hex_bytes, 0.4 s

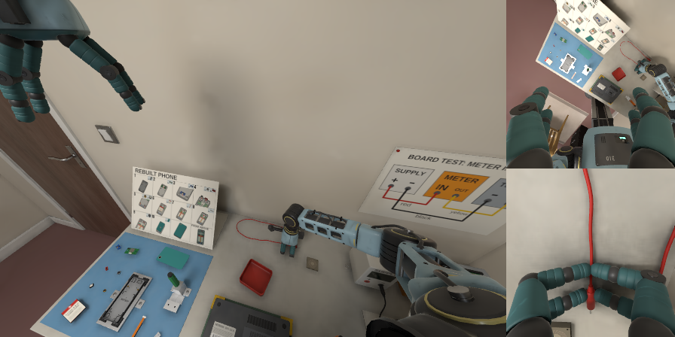R 151 731 384, 0 100 0, 24 0 97, 0, tips 19 -6 108, 19 7 108, -19 12 108, -19 -11 108. L -256 79 267, 0 100 0, 94 0 34, 112, tips 19 66 131, 19 -66 131, -19 -66 131, -19 66 131. Base. Camera 1543, 0 61 79, 100 0 0

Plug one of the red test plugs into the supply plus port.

7FE7FF78F800800800FF18008227E28007B87C08007BB7C080084C7BF8028057FF800800800000800800800800800800800800800800800800800800800
